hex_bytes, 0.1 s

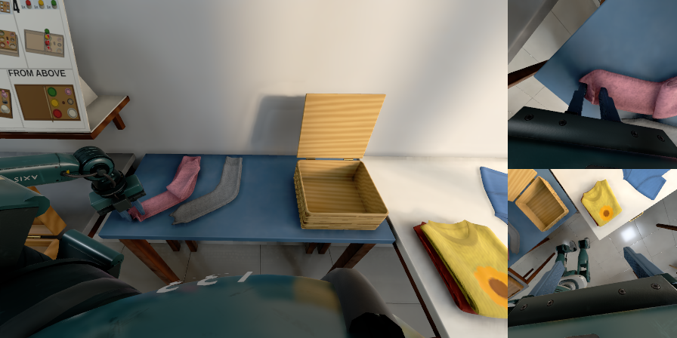R 417 18 115, 0 100 0, 92 0 -39, 110. L -348 518 321, 1 100 1, 81 -1 59, 26. Base. Head 23 46. Camera 531, 0 72 70, 100 0 0

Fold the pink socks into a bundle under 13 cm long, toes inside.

8008008008008008000007FB8228007F77FD807D75800800800800800
